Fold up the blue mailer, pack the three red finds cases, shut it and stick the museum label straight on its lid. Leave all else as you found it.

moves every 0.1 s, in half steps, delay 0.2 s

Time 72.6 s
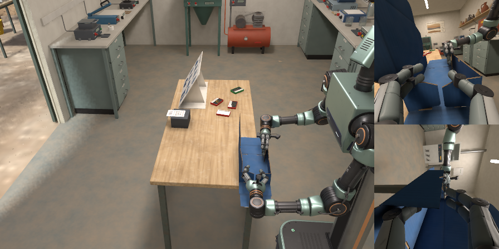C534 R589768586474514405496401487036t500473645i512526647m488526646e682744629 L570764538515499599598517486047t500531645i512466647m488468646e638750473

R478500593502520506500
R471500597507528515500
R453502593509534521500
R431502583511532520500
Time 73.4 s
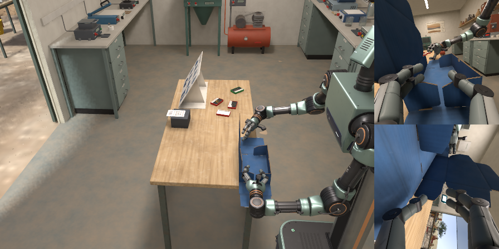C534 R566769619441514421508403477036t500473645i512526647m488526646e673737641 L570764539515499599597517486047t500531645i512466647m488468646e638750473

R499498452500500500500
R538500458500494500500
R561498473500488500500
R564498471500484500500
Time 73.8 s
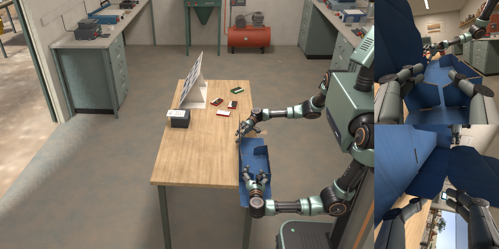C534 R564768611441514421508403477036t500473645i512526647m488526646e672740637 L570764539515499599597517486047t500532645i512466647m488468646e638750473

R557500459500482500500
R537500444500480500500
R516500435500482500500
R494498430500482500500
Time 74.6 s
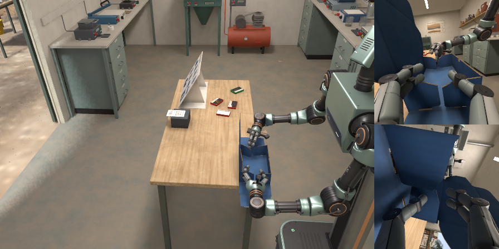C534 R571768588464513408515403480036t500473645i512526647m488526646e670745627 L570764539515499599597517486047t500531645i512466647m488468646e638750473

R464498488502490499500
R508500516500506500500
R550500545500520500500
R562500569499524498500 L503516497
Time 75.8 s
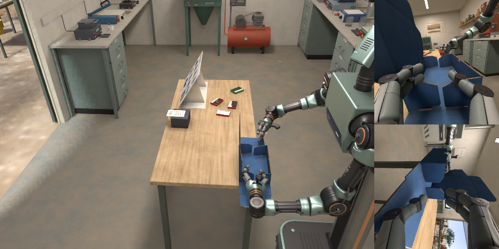C534 R601771620449513415496401488035t500474645i512526647m488526646e694724652 L570764539515499599597517486047t500532645i512466647m488468646e638750473

R568562532493504498500
R536584519496502501500
R513600510497502503500
R497592503496500501500
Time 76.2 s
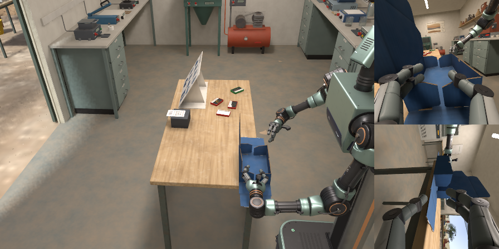C534 R613786626446509416496400492036t500473645i512526647m488526646e698726648 L570764539515499599597517486047t500531645i512466647m488468646e638750473

R486570501
R468540503
R454514504
R447502508
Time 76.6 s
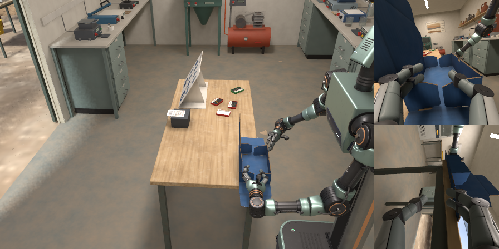C534 R609799627446506416497400495036t500473645i512526647m488526646e682738638 L570764539515499599597517486047t500532645i512466647m488468646e638750473

R450498508500500500500
R470498504
hold
R499498498
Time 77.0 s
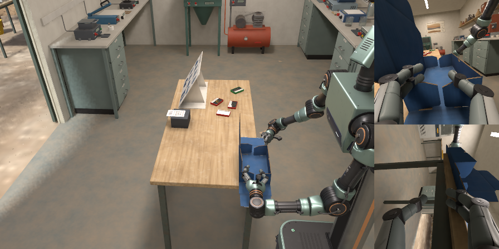C534 R600799628447506416497400495036t500473645i512526647m488526646e672740638 L570764539515499599597517486047t500532645i512466647m488468646e638750473

hold
hold
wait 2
R497502500
R496502501
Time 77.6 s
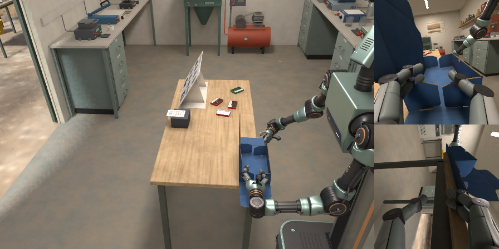C534 R600799628447507416497400494036t500473645i512526647m488526646e673740638 L570764539515499599597517486047t500532645i512466647m488468646e638750473

hold
R500500500
hold
hold
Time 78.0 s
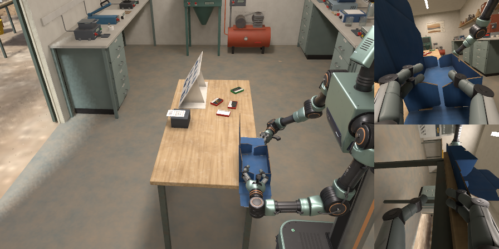C534 R600799629447507416497400494036t500473645i512526647m488526646e671740638 L570764539515499599597517486047t500532645i512466647m488468646e638750473

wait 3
R501484507511500494500
R503466516521498488500
R506458516524498485500
R504454515526498484500
R503450513533496480500
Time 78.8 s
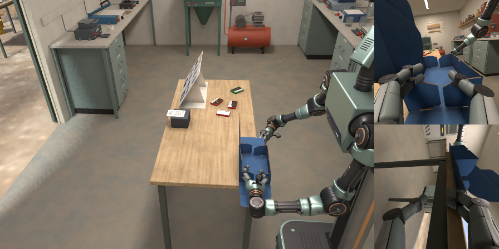C534 R601795631448518417491402484036t500473645i512526647m488526646e684734644 L570764539515499599597517486047t500532645i512466647m488468646e638750473

R500446510541494477500
R498444504544492474500
R494442499547488475500
R485436491546482478500
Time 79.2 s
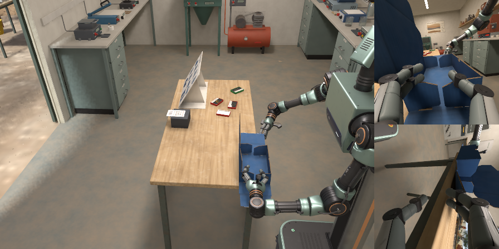C534 R602785634456548424476413458036t500473645i512526647m488526646e692712661 L570764539515499599597517486047t500532645i512466647m488468646e638750473

R475430482543476480500
R467430473530474486500
R461438468515478493500i500502500
R460452461497482500500
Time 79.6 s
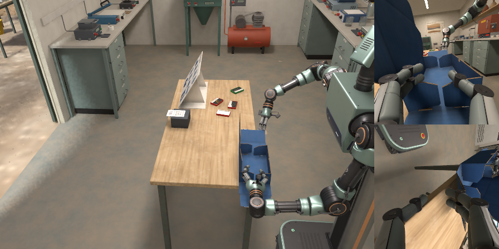C534 R598770632479578441474437426035t500473645i512525647m488526646e684695670 L570764539515499599597517486048t500532645i512466647m488468646e638750473

R459462453483484504500
R460474445469486507500i500503500
R462484438458488509500
R468494436446492510500
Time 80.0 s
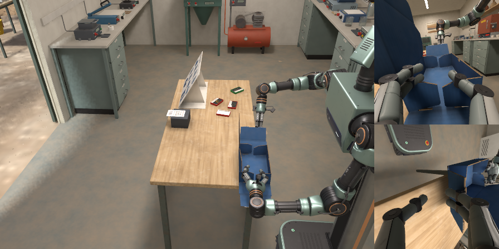C534 R589761622485571431485429431036t500473645i512525646m488526646e677717660 L570764539515499599597517486048t500532645i512466647m488467646e638750473

R473504439439494511500
R477514444441496510500
R478516448446500510500
R482514453459500507500
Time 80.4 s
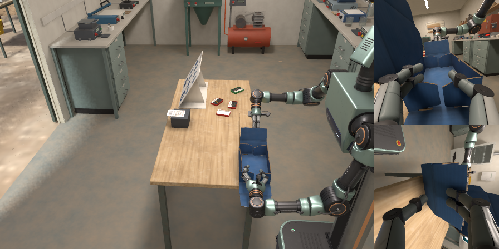C534 R583761608485534407494406467036t500473645i512527646m488526646e668734645 L570764539515499599597517486048t500532645i512466647m488467646e638750473

R486512457474498503500
R489508470486498501500
R494504487i500499500
hold
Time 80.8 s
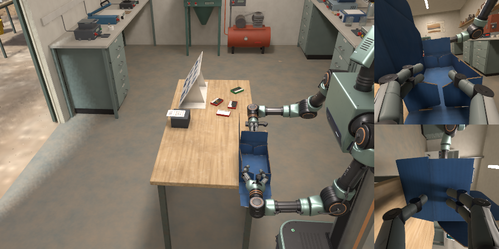C534 R580763600485511402498401489037t500473645i512528646m488526646e663741635 L570764539515499599597517486048t500532645i512466647m488467646e638750473

hold
hold
R501496494520500496500i500498501
R500494490537500495500
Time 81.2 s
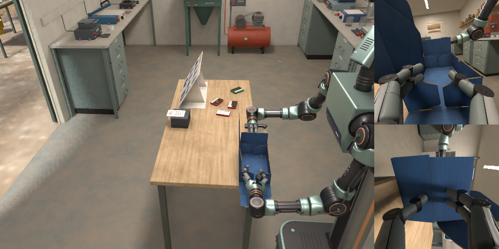C534 R580763600485510402498401490037t500473645i512527646m488526646e662741635 L570764539515499599597517486048t500532645i512466647m488468646e638750473

R498492488545500494500
R497494487543500493500
R496496485543500493500i500498500
R497498484543500493500
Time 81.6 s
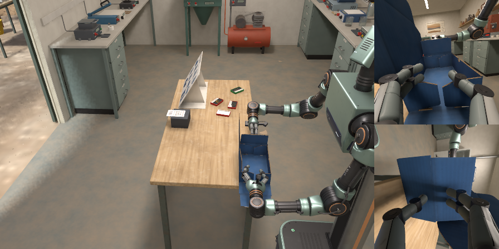C534 R580762598486536408495407464036t500473645i512527647m488526646e665739638 L570764539515499599597517486048t500532645i512466647m488468646e638750473

R497500484543500496500
R497504484545502494500i500497499
R499506486544504497500
R499508486544506500500i500496499
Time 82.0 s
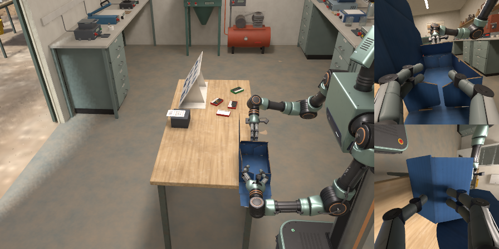C534 R579763596489567427490426433037t500473645i512528647m488526646e663741635 L570764539515499599597517486048t500532645i512466647m488468646e638750473

R500510487542510504500
R500514487540510511500
R500522490533510512500i500496499
R499530493525508508500i500497500
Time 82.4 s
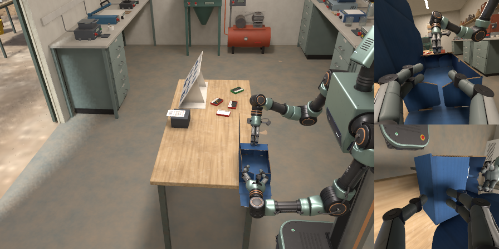C534 R579764594483584449488447416036t500473645i512527646m488526646e662747622 L570764539515499599597517486048t500532645i512466647m488468646e638750473

R501538494
R500538497507500499500
R500540497511498494500
R498538494518498490500
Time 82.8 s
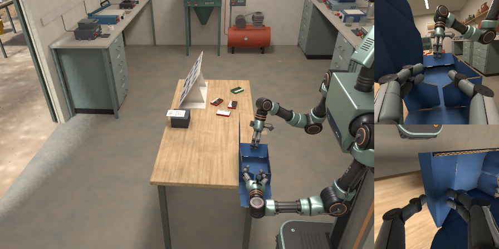C534 R579770593476590463487459410036t500473645i512526646m488526646e665750613 L570764538515499599598517486048t500532645i512466647m488467646e638750473

R498534491527498488500i500496500m500499500
R498530491531496487500
R499518493521498491500
Ri500497500
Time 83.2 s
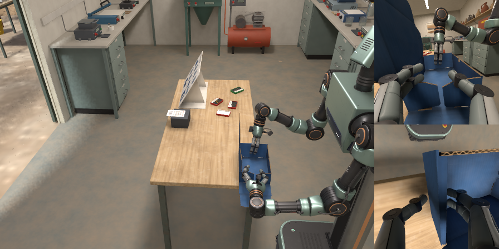C534 R579777592482596476486474405036t500473645i512526646m488527646e661752595 L570764539515499599598517486048t500532645i512466647m488467646e638750473

R500502503503500500500
hold
Ri500498500
hold
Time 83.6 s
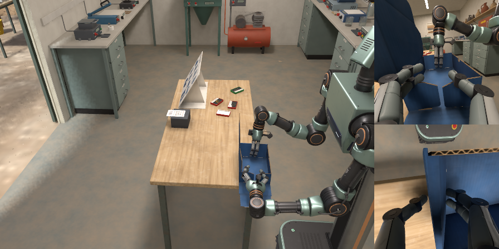C534 R579778592485597483486481403035t500473645i512525647m488526646e660751591 L570764539515499599598517486048t500532645i512466647m488468646e638750473

Rt500504500m500496500
Rt500505500i500499500
R500502503m500496500
R499502506497500500500t500505500m500501500
R501502507t500505500
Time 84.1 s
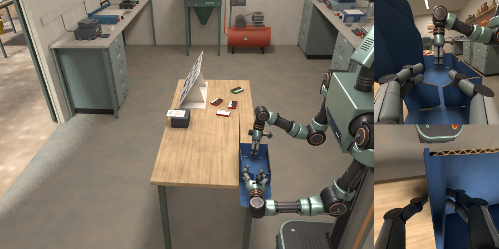C534 R579778592485597483486481403031t500477645i512525647m488524647e660751592 L570764538515499599598517486048t500532645i512466647m488468646e638750473

R502502509496500501500t500505500
R501500507496500501500t500505500i500499500
R501500507496500501500t500504499i500495499m500496499
R501500507496500501500t500513494i500486496m500487496
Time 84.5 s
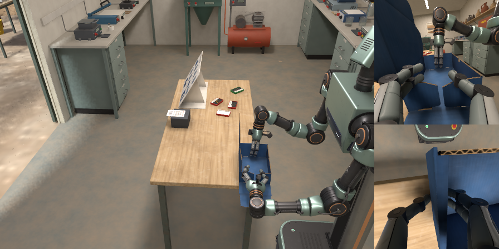C534 R579779593485597480486478403027t500482645i512526647m488526647e661752596 L570764538515499599598517486048t500532645i512466647m488468646e638750473

R501500507494500499500t500521489i500479493m500479494
R501500507494500499500t500521488i500479492m500480493
R500500503493500501500t500519490i500484494m500484495
R500500500491500502500t500517492i500487496
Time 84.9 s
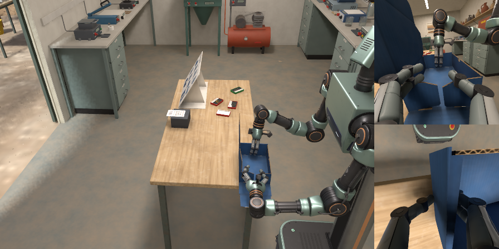C534 R579779595485596477486475404005t500492641i512514644m488515644e662751601 L570764539515499599598517486048t500532645i512466647m488468646e638750473

R500498500490500503500
R500500500487500503500i500487495m500486495
R500500500486500501500t500518491i500485494m500484494
R498500501486500501500t500518490
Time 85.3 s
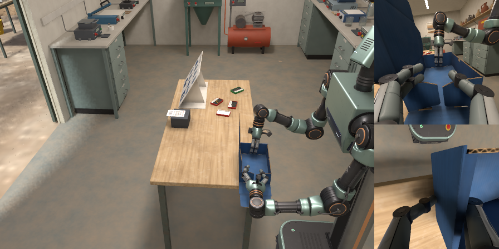C534 R579779595483594471486468406004t500493642i512514645m488515645e664751607 L570764539515499599598517486048t500532645i512466647m488468646e638750473

R500500500486500501500
R500498500486500501500
R500496500486500501500
R498496501487500503500
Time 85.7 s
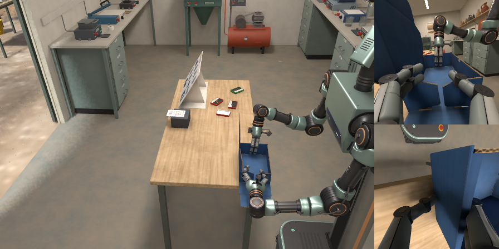C534 R579780595482590461486458410004t500493642i512514645m488515645e665750614 L570764539515499599598517486048t500532645i512466647m488468646e638750473

R498496501487498503500
hold
hold
R500496500497500503500
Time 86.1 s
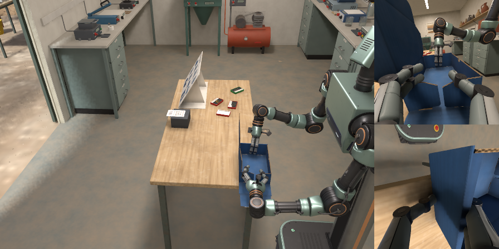C534 R579780595482589457487455412005t500492642i512513645m488514645e666749616 L570764538515499599598517486048t500532645i512466647m488468646e638750473

R500496500507498499500
R500494497516498497500
R499496496522500498500m500483492
R498498494526500497500
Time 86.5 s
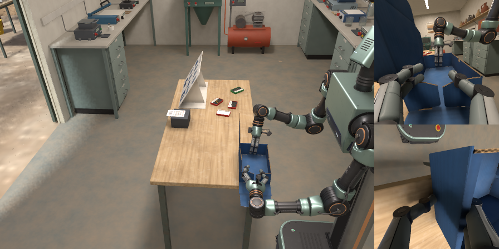C534 R579779595483591463486461409004t500493642i512514645m488515645e664750611 L570764539515499599598517486048t500532645i512466647m488468646e638750473

R499498496523500497500
R499496496516500497500
hold
hold
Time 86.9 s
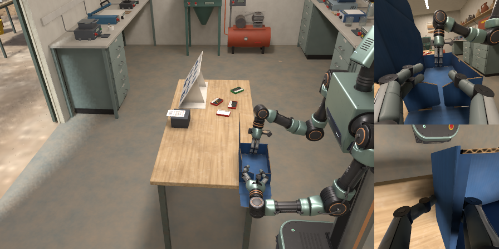C534 R579779595485597480486478403004t500493643i512513645m488514645e661752598 L570764539515499599598517486048t500532645i512466647m488468646e638750473

hold
Rt500510495i500493498m500492497
R499498496t500501500i500499500m500499500
R499498493t500499500i500501500m500501500
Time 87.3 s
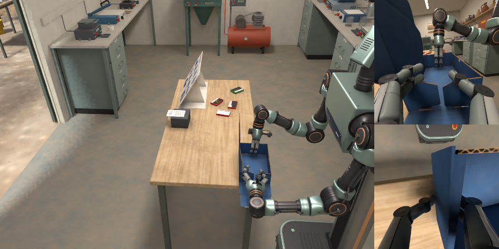C534 R579779595485597481486479403004t500492643i512513645m488514645e661752598 L570764539515499599598517486048t500532645i512466647m488468646e638750473

R499498493498500501500t500498500i500503500m500503500
R498498494t500498499i500504500m500504500
R499494496497500500500i500503500m500503500
R500480497488500502500
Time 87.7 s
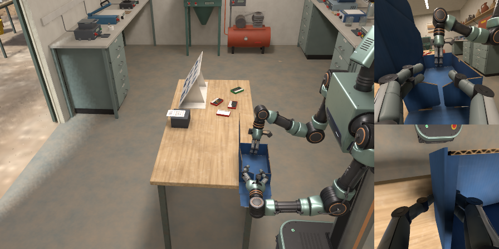C534 R579779594484597480486478403013t500486644i512516645m488517645e661752597 L570764539515499599598517486048t500532645i512466647m488468646e638750473

R501466502479502507500t500503498i500501499m500501499
R502460506474502509500t500504498i500500499
R504462507472500507500t500505498
R504468507467498504500i500499499
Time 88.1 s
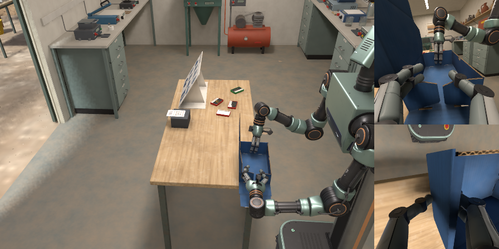C534 R579771594480592466486463408017t500486643i512519645m488520645e663751608 L570764538515499599598517486048t500532645i512466647m488467646e638750473

R501474507460496502500t500504498i500498499m500498499
R502482509457496499500t500504498i500497499m500497499
R500488510457496499500i500496499m500496499
R502496512459494500500t500504498i500495499
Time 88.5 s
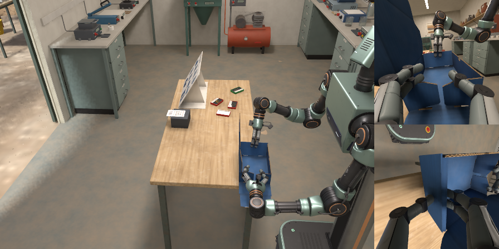C534 R580766595481578441489438422017t500487643i512521645m488521645e666744629 L570764539515499599598517486048t500532645i512466647m488467646e638750473

R502502512459492500500t500498502i500500501m500501501
R502506509459492500500t500501500i500498500m500499500
R501506507460494502500
R502508506464494501500i500498500m500498500
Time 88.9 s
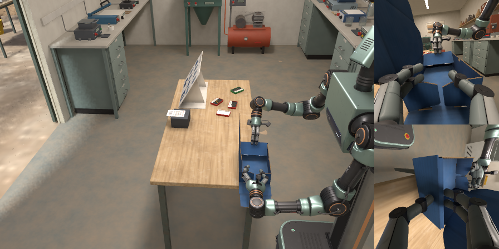C534 R580766597484556419492417444020t500484644i512521646m488521646e668740637 L570764539515499599598517486048t500532645i512466647m488468646e638750473

R503510503472494500500t500502500i500499500m500499500
R502512499484496500500t500500501
R502514499494500499500i500499499m500499500
R502518496t500497501i500498499
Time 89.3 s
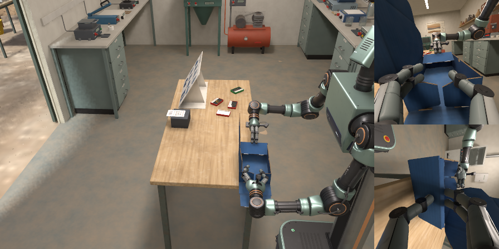C534 R580767598487541410494409459019t500487643i512523647m488523646e666740636 L570764539515499599598517486048t500532645i512466647m488468646e638750473

R502520496t500497501m500497500
R500522497
R502522499t500502500i500492499m500492499
R502518499t500506498i500488498m500488497
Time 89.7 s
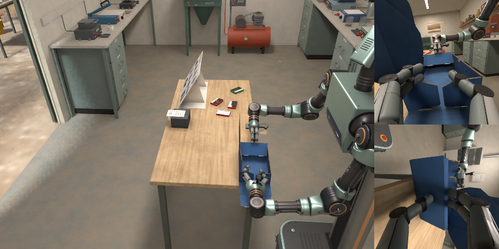C534 R580770597486539409495408461028t500484644i512529647m488529648e666741635 L570764539515499599598517486048t500532645i512466647m488467646e638750473

Rt500507497i500485497m500485496
Rt500507497
Rt500507497i500483496m500483496
hold
R502516499t500508497i500482496m500482496
R502520499i500481496
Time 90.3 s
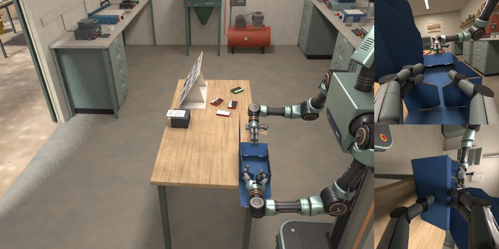C534 R580770598486539409495408461026t500487643i512531647m488531647e666741635 L570764539515499599598517486048t500532645i512466647m488467646e638750473

R502522499t500509497m500481496
R502522499i500480495m500480495
R502522499i500479495
hold
hold
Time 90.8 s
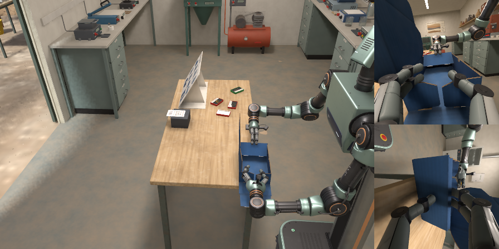C534 R580771598486539409495408461026t500490643i512533648m488532648e665741635 L570764539515499599598517486048t500531645i512466647m488467646e638750473

R500524497
R500526497
R500528497t500507497i500477495m500477495
R500530497t500507496i500475494m500476494
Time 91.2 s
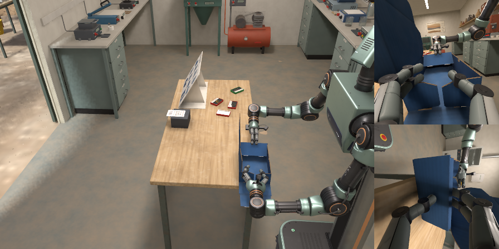C534 R580771598486539409495408462026t500491642i512534648m488534648e665741635 L570764539515499599598517486047t500531645i512466647m488467646e638750473

Rt500508496i500474494m500474494
Rt500509495i500471493m500472493
Rt500510495i500469492m500469492
Rt500511494i500468492
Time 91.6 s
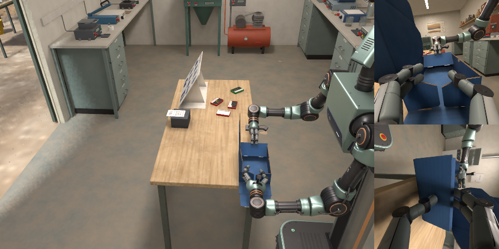C534 R580772597486538409496408462025t500493641i512535648m488535648e665741634 L570764538515499599598517486047t500531645i512466647m488467646e638750473

R502526499505500496500m500468492
Rt500511495
R503524500
hold
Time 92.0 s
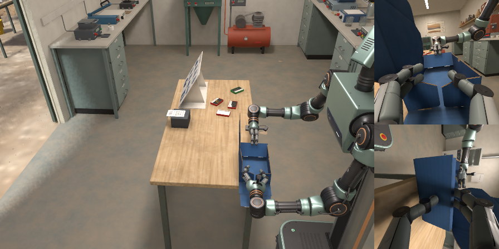C534 R580772597486539409496408462023t500496639i512535648m488535648e665741634 L570764538515499599598517486047t500531645i512466647m488467646e638750473

R501524502
R503526500
R503528500t500507497m500468492
R501532502
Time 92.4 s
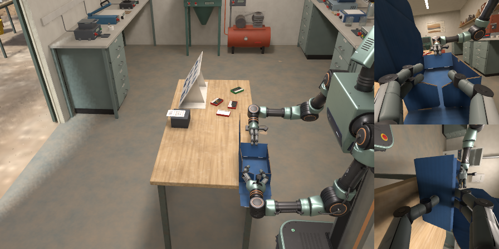C534 R580772597486539409496408461022t500497639i512536648m488536648e665741634 L570764538515499599598517486047t500531645i512466647m488467646e638750473

hold
R503530503
R503528503
hold
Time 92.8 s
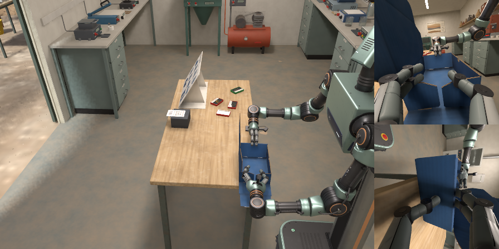C534 R580773597486539409496408461021t500498638i512537648m488537648e665742634 L570764538515499599598517486047t500531645i512466647m488467646e638750473

hold
R500516500509500495500t500502500i500471493m500471493
R499506498513502494500t500491504i500477495m500477495
R496496495513502494500t500480507i500487498m500487498
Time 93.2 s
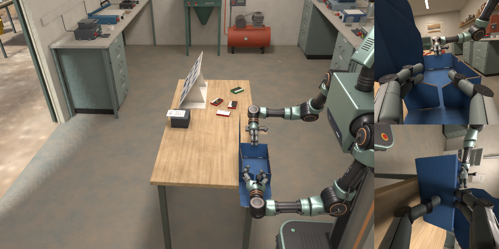C534 R580772597487543411495410457021t500497639i512535648m488535648e665742634 L570764538515499599598517486047t500531645i512466647m488467646e638750473

R493492495515500496500t500477507i500492499m500492499
R493490495522502498500t500476506i500493499m500494499
R495490494528504500500t500488502m500495499
R498492491537506501500t500496500i500495498m500495498
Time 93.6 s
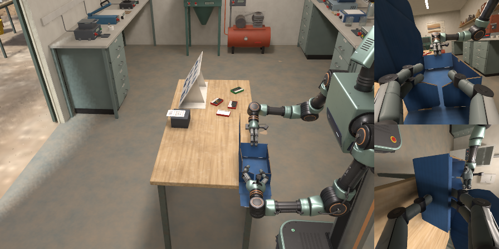C534 R579770596487553416493415448036t500476645i512529647m488529647e665741634 L570764539515499599598516486048t500532645i512466647m488467646e638750473

R498496488540508501500t500501500i500496499
R500498487540508501500m500497499
R500498487540508501500
R498498488539508504500
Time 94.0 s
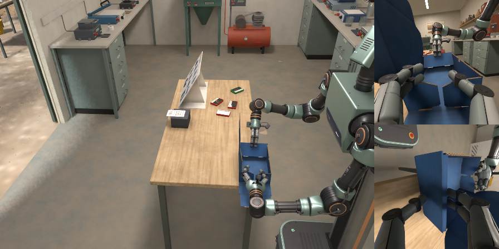C534 R579770595482574435490433426036t500472646i512525646m488525646e667744630 L570764539515499599598517486048t500532645i512466647m488467646e638750473

R498500488539506504500m500500501
R500510490530504501500m500502501
R498520491521504501500
R499528493520502496500i500500501
